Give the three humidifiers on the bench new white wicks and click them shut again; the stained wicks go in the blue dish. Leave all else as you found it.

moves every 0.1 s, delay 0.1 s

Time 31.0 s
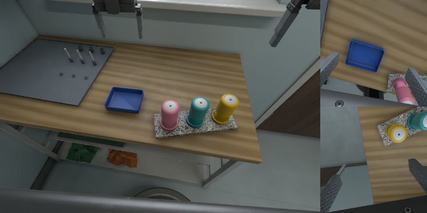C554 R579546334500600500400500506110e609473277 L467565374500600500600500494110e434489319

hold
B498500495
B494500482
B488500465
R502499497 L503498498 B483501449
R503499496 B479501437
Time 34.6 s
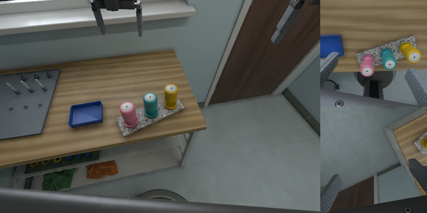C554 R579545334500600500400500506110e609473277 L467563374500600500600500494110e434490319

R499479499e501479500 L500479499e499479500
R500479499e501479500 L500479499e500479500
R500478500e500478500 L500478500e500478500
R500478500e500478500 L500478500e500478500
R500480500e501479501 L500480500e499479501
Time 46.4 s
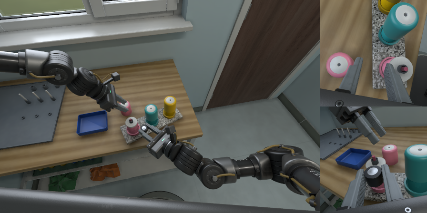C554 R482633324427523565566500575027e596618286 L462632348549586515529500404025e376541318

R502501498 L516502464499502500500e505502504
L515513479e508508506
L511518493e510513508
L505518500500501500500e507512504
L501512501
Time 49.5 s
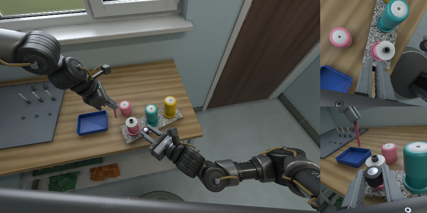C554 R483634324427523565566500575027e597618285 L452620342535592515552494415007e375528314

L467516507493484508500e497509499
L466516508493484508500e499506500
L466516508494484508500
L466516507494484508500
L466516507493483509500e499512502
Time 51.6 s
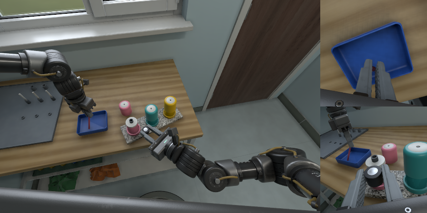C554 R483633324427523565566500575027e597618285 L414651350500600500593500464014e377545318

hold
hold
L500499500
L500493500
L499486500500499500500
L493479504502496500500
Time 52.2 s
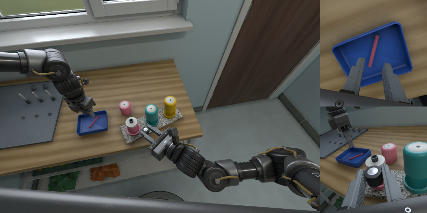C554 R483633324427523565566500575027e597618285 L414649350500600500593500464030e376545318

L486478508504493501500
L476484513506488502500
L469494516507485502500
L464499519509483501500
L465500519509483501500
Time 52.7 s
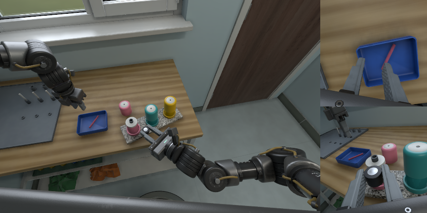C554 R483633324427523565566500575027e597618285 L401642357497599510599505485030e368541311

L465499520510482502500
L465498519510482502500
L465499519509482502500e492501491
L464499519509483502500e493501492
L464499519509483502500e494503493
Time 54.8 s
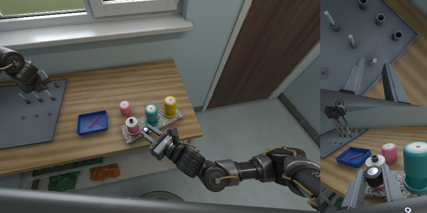C554 R483633324427523565566500575027e597618285 L350640383465586538573499568030e362550304

L499503502
L498506504500501500496
L497511506
L496514508
L496514507
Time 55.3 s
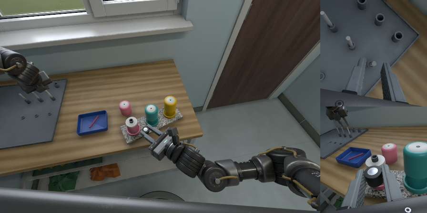C554 R483633324427523565566500575027e597618285 L349643385465586538573500568026e364551306

L497509505
L499504502
L500501501
hold
hold
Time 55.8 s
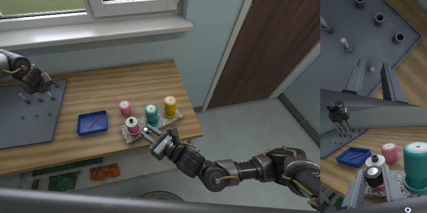C554 R483633324427523565566500575027e597618285 L348647387465586538574499568026e366555308

L500500500500500501482
hold
hold
hold
hold
L500499500500500500497
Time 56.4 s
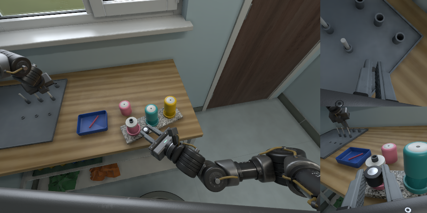C554 R483633324427523565566500575027e597618285 L348647387465585538574500568007e366555308

hold
hold
L500499500
L500493500
L500485500
L500474499
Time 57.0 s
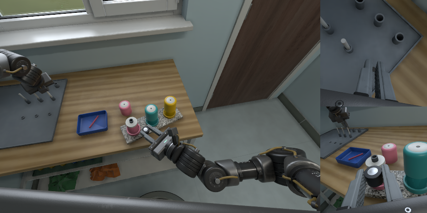C554 R483633324427523565566500575027e597618285 L348646387465586538574500568007e366554308

L502466498
L512465496500505499500e490478490
L524472492500511499500
L533483488500516500500
L538491486500519500500
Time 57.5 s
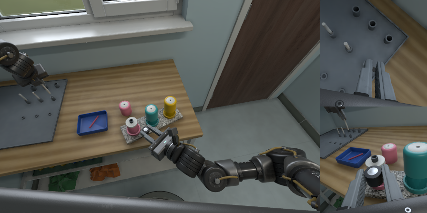C554 R483634324427523565566500575027e597618285 L353631385468586541578499562007e361545303

L540494486500520500500
L541494485499520500500
L541494485499520500500e493495490
L540494485500520500500e494493491
L540495485500520500500
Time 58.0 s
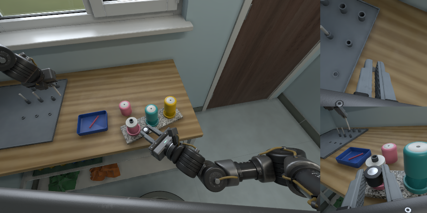C554 R483634324427523565566500575027e597618285 L373627378483586549595500532007e355543295

L540494485500519499500
L541494484500520499500
L541494484500520500500
L541494484499520500500
L541494484499520500500
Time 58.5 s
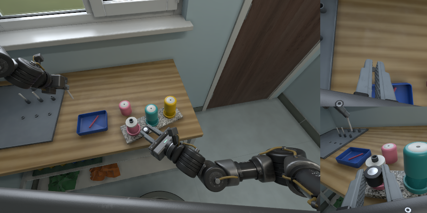C554 R483633324427523565566500575027e597618285 L396623369503585552600501493007e353541292

L541494484500519499500e502495503
L541495483500519499500
L540494483500520500500
L540494483500520500500
L541494483500520500500
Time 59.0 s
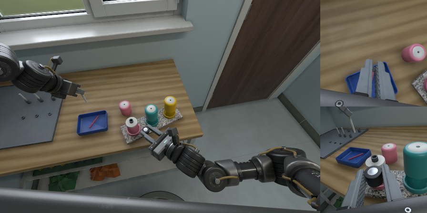C554 R483634324427523565566500575027e597618285 L417621361521586547591501459007e355540295

L541494483500520500500
L540494483499520500500e511495514
L540494482499520499500e512494515
L540494482500519499500e512494515
L539494483500519500500
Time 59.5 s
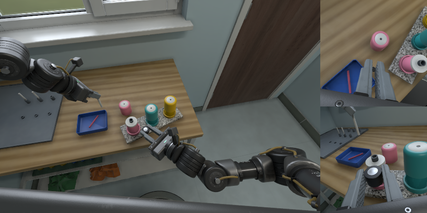C554 R483633324427523565566500575027e597618285 L436617353535586538573500432007e359538300

L539495482500520500500
L540494482500520500500
L540494482500520500500
L538495482500519500500
L532499484499517499500e520497517
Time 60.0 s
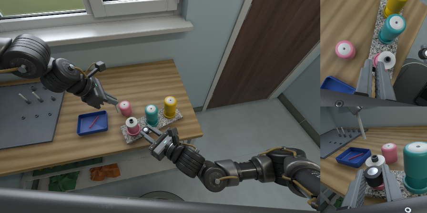C554 R483634324427523565566500575027e597618285 L457615344546586524545501411007e368536310

L526505487499514499500
L516511493500508500500
L507514497500503500500
L501510499
hold
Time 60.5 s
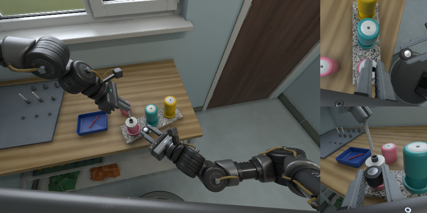C554 R483633324427523565566500575027e597618285 L468618338549586514527500404007e376538317

hold
hold
hold
L500504500
L500508500
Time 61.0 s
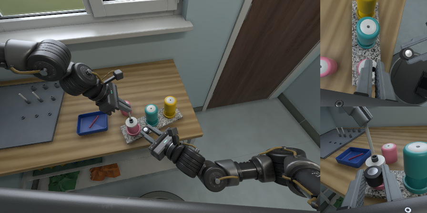C554 R483633324427523565566500575027e597618285 L468619338550586514527500404007e376539317

L500513500
L500517500
L500523500
L501527500
L500527500
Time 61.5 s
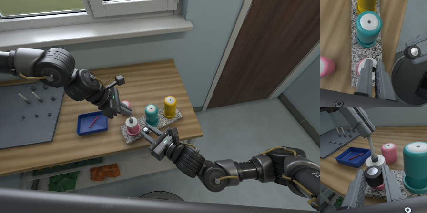C554 R483633324427523565566500575027e597618285 L468627338550586514527500404007e376544318

L500524500e504513502
L500518500e503511501
L500512499e501508500
L500506500
L499502500
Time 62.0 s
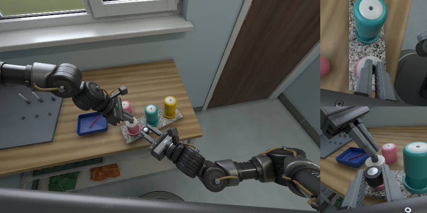C554 R483634324427523565566500575027e597618285 L468638338550586513527500404007e378552318

hold
hold
hold
L501500500500500500517
hold
L500500500
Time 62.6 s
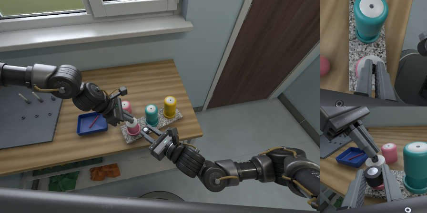C554 R483634324427523565566500575027e597618285 L468638338550586514527500404007e378552318

hold
hold
hold
R498499502 L499497499
R494498506 L496493498
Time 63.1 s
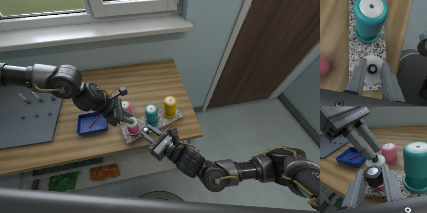C554 R483634324427523565566500575027e597618285 L468638338550586514527500404024e378552318

R486496512 L491488503500500500507
R477494520 L484484511
R470492526 L480487523500499500524
R468492528 L478496536500498500500
R473493525 L480509543500498500519
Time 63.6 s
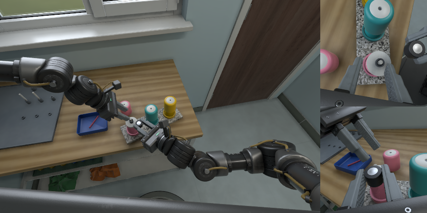C554 R472631333427523565566500575027e585616294 L461633345550586514528500404048e373548315

R483495517 L481522543500497500500e508508506
R491497509e491494510 L484528538500497500514e510512507
R497498503 L486529531501498501500
L489525524501498501504
L493516516
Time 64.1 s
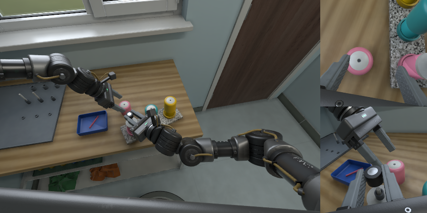C554 R465629339427523565566500575027e581613298 L453643363549586516531500405076e376552317

L496509508
hold
hold
hold
R500500500
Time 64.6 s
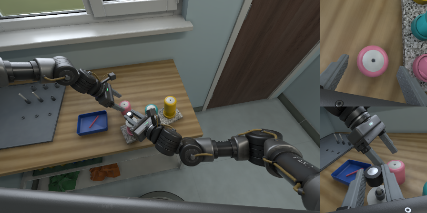C554 R465629339427523565566500575027e581613298 L451647367549586517532500405080e378555318

R500501500 L500500501
R500506500 L501504501
R500511500 L503509501
R500514500 L506516501
R501515500 L508521502
R501514500 L508524503
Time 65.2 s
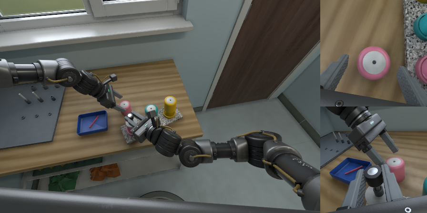C554 R465633339427523565566500575027e580614297 L452651368549586517532500405080e380557319

R500513500 L508524503
R499510499 L506519502
R499507499 L504513501
R499503500 L502505500
R500501500
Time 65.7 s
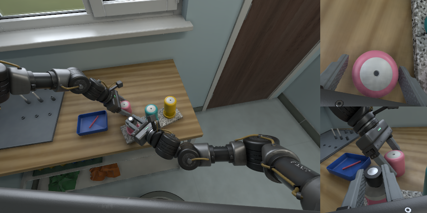C554 R465639339427523564566500575027e579617295 L455662369549586517532500405080e385565321

hold
hold
hold
R500500500500500500523 L500500500500500500460
L500500500500500500460
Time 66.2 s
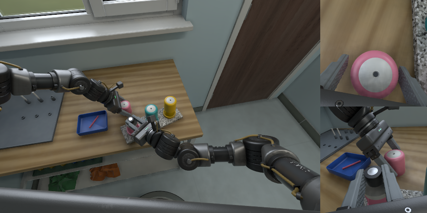C554 R465639339427523565566500575027e579617295 L455662369549586517532500405080e385565321

L500500500500500500460
L500500500500500500460
L500500500500500500460
L500500500500500500490
R502499498 L500497500500500500490
R506498495 L500491500500500500490e499490502
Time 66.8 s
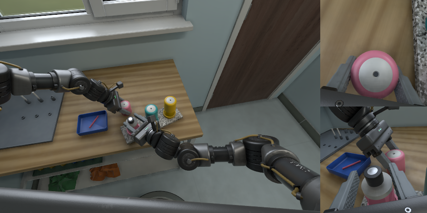C554 R465639339427523564566500575050e579617295 L455662369549586517532500405057e385565321

R514496488 L501480498e495483501
R523494480500501500500 L503468494
R532498477500502500509 L506457488500501500500
R539504479500504501500 L509452481500502500500
R541513493501504501514 L511452475500502500500
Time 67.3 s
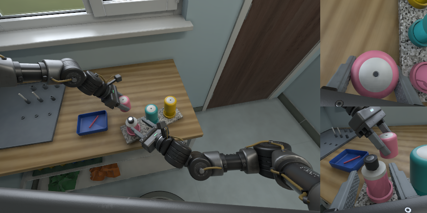C554 R476638331429524566568500574050e588618290 L457647365549586517532501405057e382557320

R536523512501505500500e524496490 L512453474499502500500
R531528526501504500505 L514459470499503500500
R526528528500504501500 L517468464e495481497
R521522522500503501500 L519482459499502499500e498488499
R514514514500502500500 L519495459499502499500
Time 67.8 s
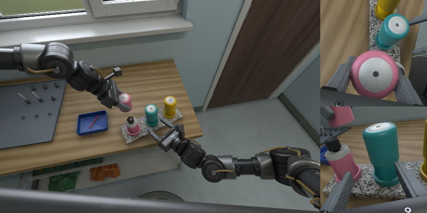C554 R494650340434522571573500568068e600617284 L465626347549586515528500404057e376543317

R508507508 L514505468500502500500
R503503503500501500500 L507512483
L502511495
L500507499
L500501500
